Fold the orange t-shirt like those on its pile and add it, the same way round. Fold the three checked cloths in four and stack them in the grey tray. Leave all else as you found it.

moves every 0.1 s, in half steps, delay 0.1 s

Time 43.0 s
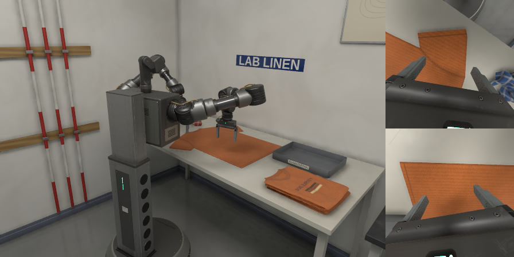C520 R554655644500600500416500554110e583571593 L478658690500600500416500554110e439544713

hold
R500496500 L500496500
R500488500e500488500 L500488500e500488500
R500474500e500474500 L500474500e500474500
R498462499e499460502 L500462500e502462501
R498450499e500454500 L498452499e498452499
R498440499e499448497 L498440499e494444498
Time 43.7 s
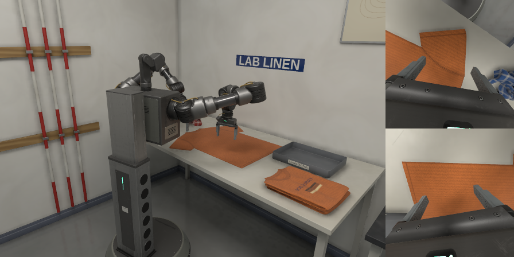C520 R554650644500600500416500554110e583565593 L478653690500600500416500554110e439537713

R500442500e499448497 L498442499e494446498
R500448500e500450500 L500448500e498450499
R500454500e499452502 L500456500e502454501
R500454500e499452502 L502454501e502452501
R500452500e500452500 L500452500e500452500
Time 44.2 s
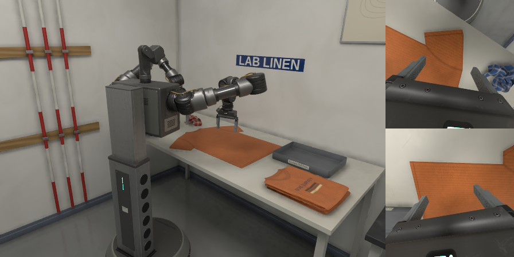C520 R554638644500600500416500554110e583555593 L478641690500600500416500554110e438527713

R500450500e500452500 L500450500e498452499
R500454500e500454500 L498454499e500454500
R500454500e500454500 L500454500e500454500
R500454500e500454500 L500454500e500454500
R500454500e500454500 L500454500e500454500
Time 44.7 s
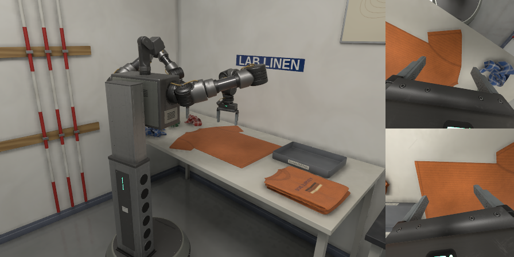C520 R554627644500600500416500554110e583544593 L478630690500600500416500554110e438516713

R498454499e500454500 L500452500e499454502
R498454499e499454502 L498454499e500454500
R498454499e499456502 L500454500e500454500
R500456500e500456500 L499456502e500454500
R500460500e501458503 L499460502e504458501
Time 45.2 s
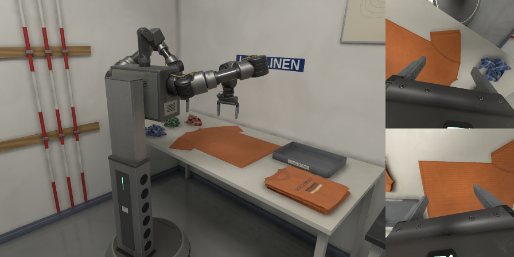C520 R554616644500600500416500554110e583533593 L478619690500600500416500554110e438505713

R500470500e501462503 L500470500e508466503
R499482502 L498484499
hold
hold
R500498500 L500498500
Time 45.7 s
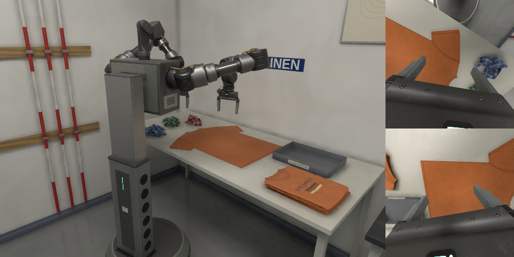C520 R554610644500600500416500554110e583526593 L478613690500600500416500554110e439499713

hold
hold
B500500498
B500500487
B500500469
R501500496 L503498499 B500500451
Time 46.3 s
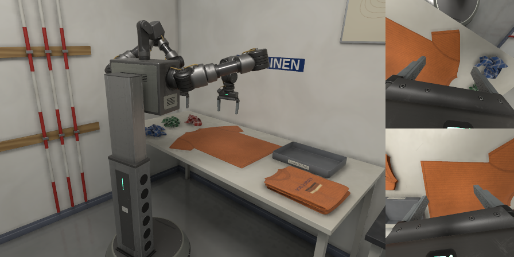C520 R555610642500600500417500556110e582526587 L480613690500600500417500556110e443499712

L504498495 B500500440
R503500492 B500500435
L501500496 B500500438
B500500448
L497500503 B500500464
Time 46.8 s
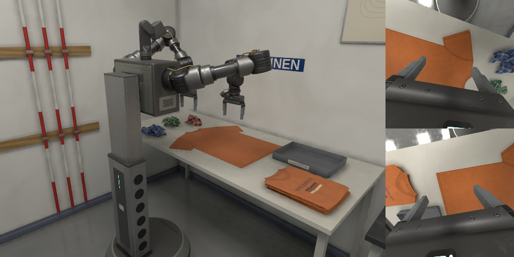C520 R559610613500600500430500572110e574527555 L496613676500600500430500572110e465499707

B500500484
R497500508 L496500505
hold
R499500504
hold
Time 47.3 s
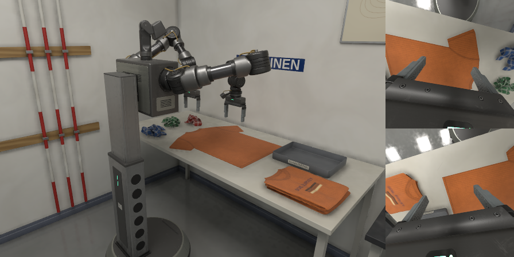C520 R559610608500600500434500575110e573527551 L499613673500600500434500575110e467499706

hold
B501500500
B510500501
B525500503
B540500505
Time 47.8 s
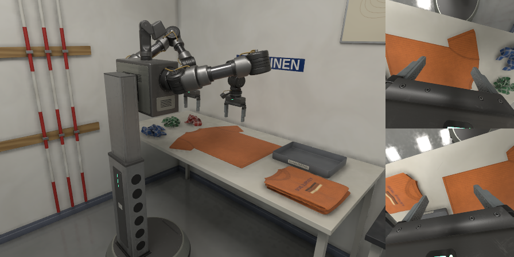C520 R560610609500600500434500575110e576527555 L499613674500600500433500575110e470499709

B548500506
B548500506
B540500505
B525500503
hold
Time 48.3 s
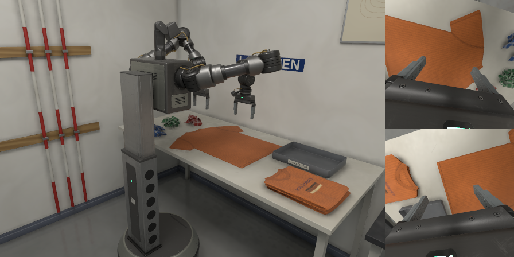C520 R579611628499600499432500574110e593527571 L517614692499600499432500573110e484499723

hold
hold
hold
hold
hold
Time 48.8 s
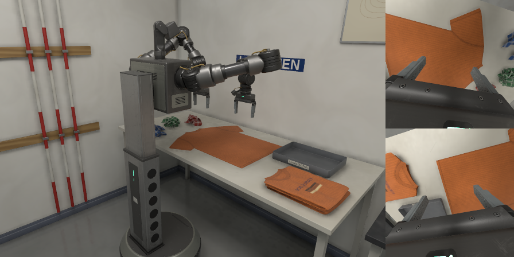C520 R577610627500600500432500574110e593527571 L515613691500600500432500573110e484499723

hold
hold
hold
R497504497500496500500 L496504501500496500500
R503512499500492500495e499498497 L495512507499492502495
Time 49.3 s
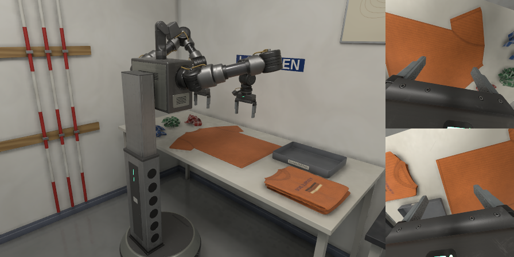C520 R577610627500600500432500574110e593527571 L516613691500600500432500573110e484499723

R504526495500484500500e499496497 L491522512499484504500
R502534488500476500489e498496495 L483530513499476504489
R499544480500468500500e502510490 L472540513499468504500
R499550478500462500495 L466546511499462504495
R499554478500460500500 L462550510500460506500
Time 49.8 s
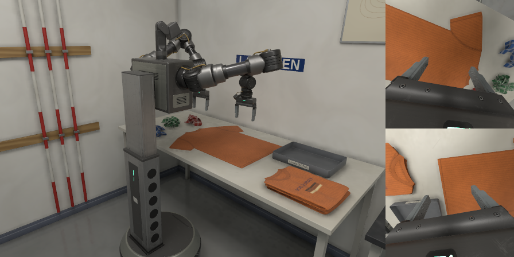C520 R578616625500600500422500563099e593527570 L513619694498600499422499563099e485503727

R501558479500460500494 L463552508500460506494
R501558479500460500500 L462552505498460506500
R501558481502460501495 L461552503498460506495
R499556480503460499500 L458552499498460506500e507558532
R497556480501460498494 L457552495498462506494e506568536
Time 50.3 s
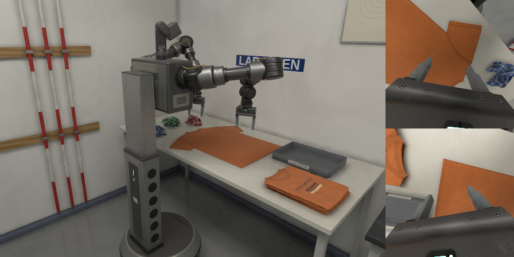C520 R578631620499600500405499531083e594538567 L503632696493600496405495531083e488517734

R497556480500460500500 L456554492498460506500e502576541
R498558482500460500494 L456556492500460506494e500586540
R500558483500460500500e498544487 L458554491500460506500e498580535
R498558482500460500495e496550488 L457554489501460504495e499574527
R496558482500460500500 L456556486501460503500e495582526
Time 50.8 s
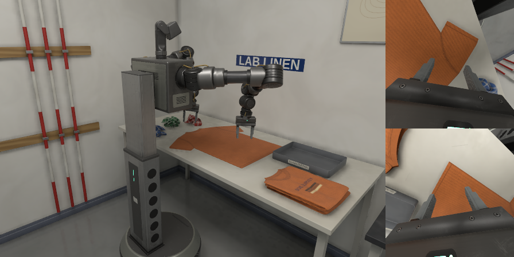C520 R578645616500600500400500498066e595547565 L493645694490599492401490499066e488535743

R495556483503460499494 L457556484503460499494e494586521
R495558483501460498500 L454558481505460498500e504586506
R495558483500460500495e494546487 L450556480508460496495e508586495
R495558483500460500500 L446558474508462496500e509594482
R495560483500462500494 L443558469508462495494e506608479
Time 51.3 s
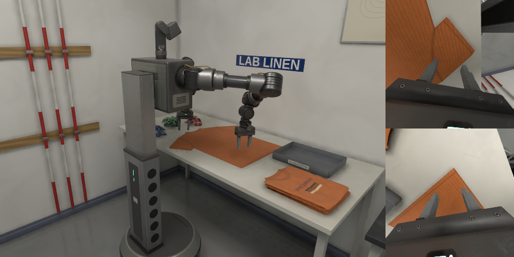C520 R577657612500600500405500469055e594555564 L483657691493600493405491469055e488551745

R495556485501462498500 L443558464508462495500e507610469
R495556485500462500496 L442558462508460495496e501622462
R494552487502464501500 L445554465508464496500
R495544490502470501500 L450546467506470496500
R495532492500478500500 L464534476505478498500
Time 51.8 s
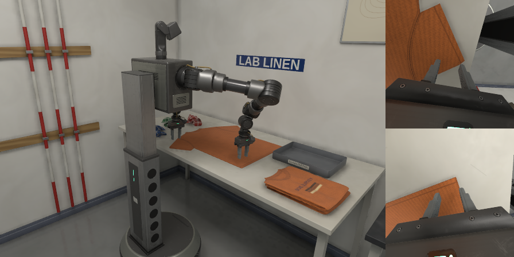C520 R575672608499600500421500439045e593564563 L469672682499600498421498439045e489581735

R496520494500486500500 L476522483503486499500
R499510497 L490510492
hold
hold
hold
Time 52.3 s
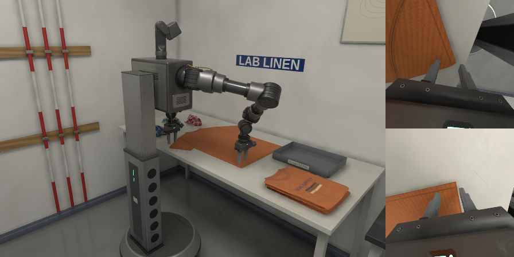C520 R575676607499600500426500432045e593566563 L464676679500600500426500432045e490585731

hold
R502506501 L501506503
R503512503500498500500 L502514505502498501500
R506524507 L504526508
R508532507 L505534510
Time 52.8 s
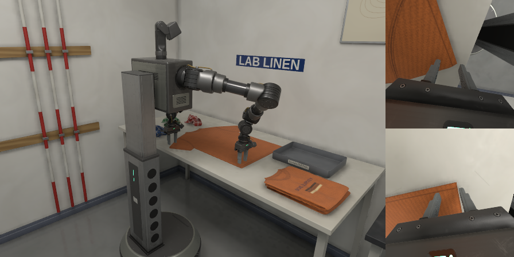C520 R575677607499600500427500432045e593567563 L465677679499600500427500432045e489586732

R509536505501500498500 L504536508501500498500
R506532502 L502532505e469534516
R501524503 L499524502e469534514
R500518500 L500518500e471530515
R500510500500500500497e495514496 L500510500500500500497e484518509
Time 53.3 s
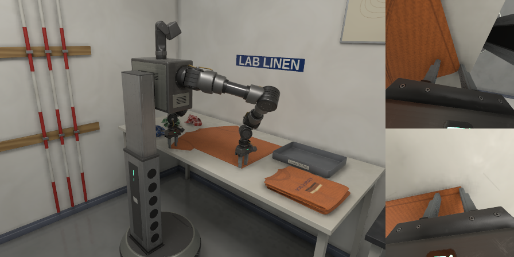C520 R577684608500600500427500432045e593571566 L465684681500600501427501432045e483593735

R500510500500500500496e495516492 L500510500
R500510500499500502509e496514494
hold
hold
hold
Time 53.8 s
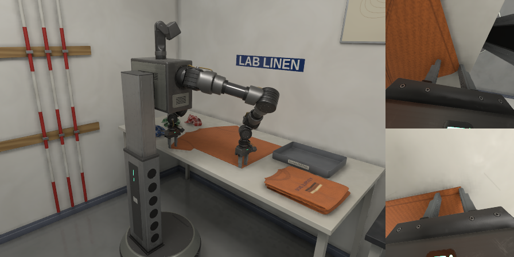C520 R577684609501600501427501432044e592573565 L465684681500600501427500432042e481594736

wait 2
R502506501499500502494 L503506503500500500496
R503504503499500502490 L504504506500500500490
R505504504499500502490 L508504507
R505504504499500502492 L508504507500500500493
R506504507500500500500 L508504507
R508504507500500500490 L506504507502500501494
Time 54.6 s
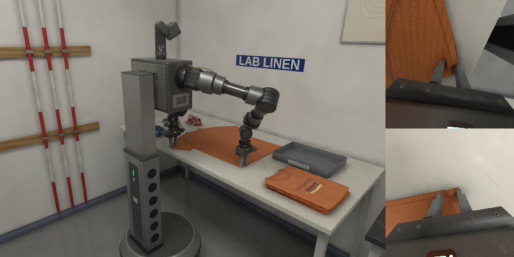C520 R577684609500600500427500432034e592573565 L466684681500600500427500432026e481594738

R506504507500500500494 L507504509
R506504507500500500490 L508504507500500500494
R506504507 L508504507
R506504507499500502493 L506504507500500500493
R508504507499500502493 L507504509502500501493
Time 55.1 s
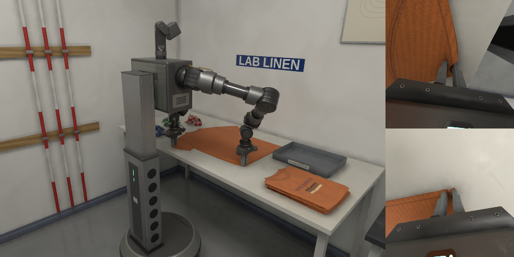C520 R579684611501600501427501432008e593573567 L468684683500600500427500432008e480593739

R509504505 L507504509
R509504505
hold
L503504503
hold
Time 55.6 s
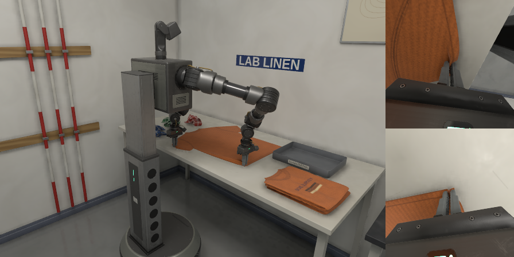C520 R580684612500600500427500432006e593573568 L469684684500600501427500432005e480592740

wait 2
R502500501 L503498503
R501496503 L505490504
R503490503 L508476507
R503482503 L509462510
R505474504 L512450513
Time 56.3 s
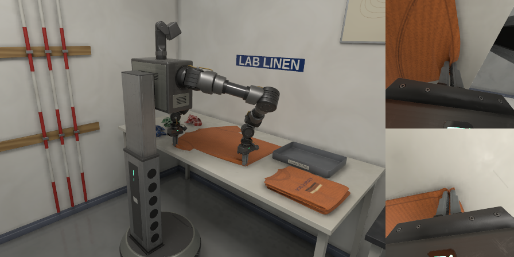C520 R581683612500600500427500432006e593572567 L470681685500600501427500432005e482588741

R505472504 L515442516
R508474507 L522440521
R509478510 L527444525
R511480510 L530446528
R511482510 L532448529
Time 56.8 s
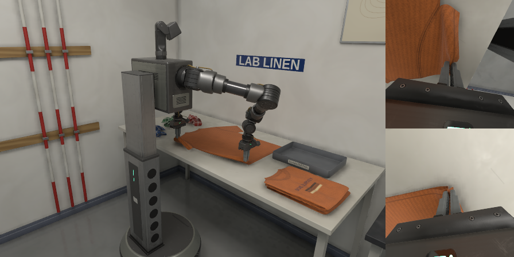C520 R582677614500600500427500432006e593568567 L476667690500600501427500432005e484574745

R511482510 L535448532
R510484512 L537450533e490434526
R512484513 L538454535e485438529
R514484514 L540456536e484438526
R515486512497500501500 L539458538
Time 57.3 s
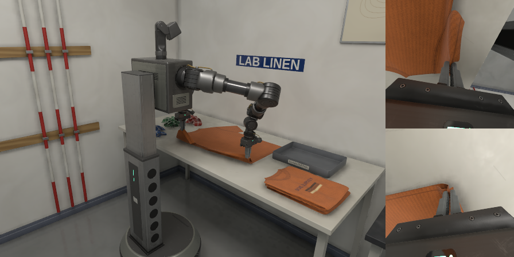C520 R585673616500600500427500432006e594567568 L483657697500600501427500432005e482562750

R514486514 L540460536
R514486514497500503500 L540462536
R514486514497500503500 L543462539
R515486516496500505500 L543464539
R515488516496500505500 L545466540
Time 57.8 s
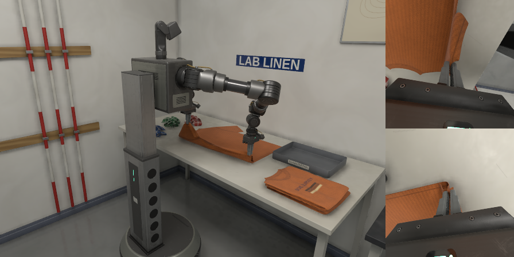C520 R588670619498600498427497432006e595564571 L493647706500600501427500432005e478551755

R517488517497500503500 L544468542
R517490517495500502500 L544470542
R515490516495500502500 L541474539
R514492514497500503500 L536480535
R512494509 L527486525
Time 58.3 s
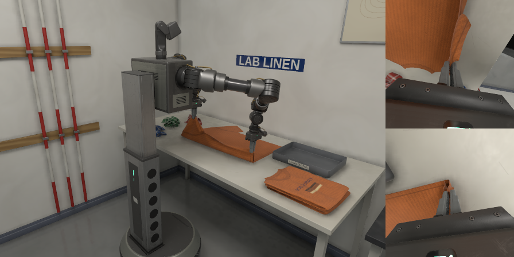C520 R592667623495600495427493432006e596563577 L504640715499600501427500432005e474543758

R509496505499500502500 L516490514501500498500
R503498503 L508496507
hold
hold
L498500499
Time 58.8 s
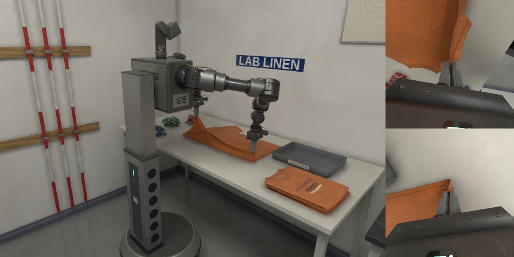C520 R594667624494600494427492432006e596563578 L507639718500600501427501432005e473542759

hold
hold
hold
hold
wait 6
R502500501 L505502504
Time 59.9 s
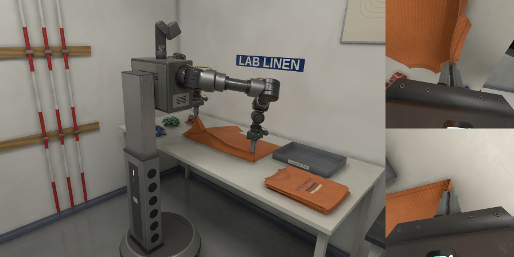C520 R594667624494600494427492432006e596563578 L507639718500600501427501432005e473542759

R503502503497500501500 L509504510
R504504506494500504500 L520508520
R505506508493500508500 L528512529
R509508510492500510500e503500539 L537520539
R511508510490500509500 L542526543
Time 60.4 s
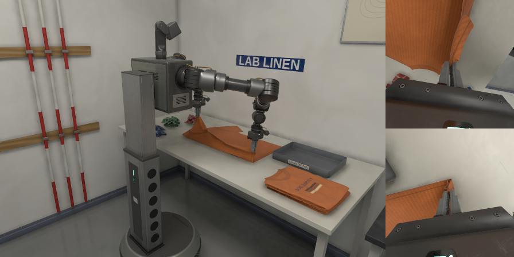C520 R595668625489599491428486432005e597563583 L512641722500600501427501432005e473544759

R513510511490500509500 L544530544
R511510510490500511500 L544530542e514514490
R512512509490500511500 L542534541
R511510510490500511500 L541534540
R509512510488500510500 L538538537
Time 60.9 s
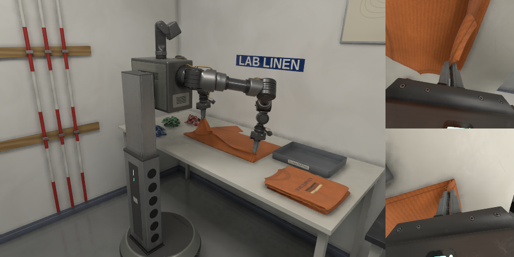C520 R598670628481597483429474434005e596565595 L522649732500600501427501432005e476548757

R509512512490500509500 L534540536
R509514510490500509500 L534544534
R510514508490500509500 L533546533
R510514508490500511500 L531550531
R508514507490500509500 L529554532
